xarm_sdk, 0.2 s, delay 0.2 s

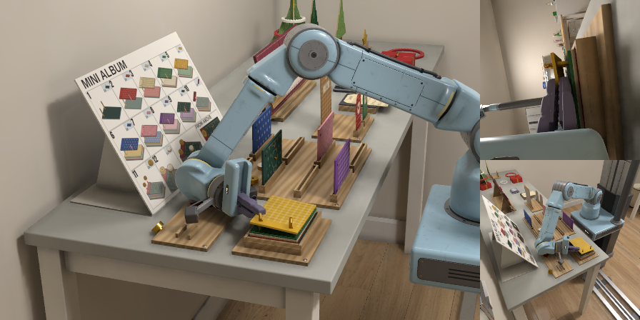R 443 346 44, -82 57 -6, 9 4 -100, 3. Camera 22 1585 683, 32 -87 -38, -94 -34 -2
arm.set_servo_cartesian([442.8, 346.4, 44.3, -93.2, -4.7, 55.4])
arm.set_gripper_position(30)

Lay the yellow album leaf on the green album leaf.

arm.set_servo_cartesian([442.7, 346.4, 44.4, -93.2, -4.6, 55.4])
arm.set_gripper_position(371)
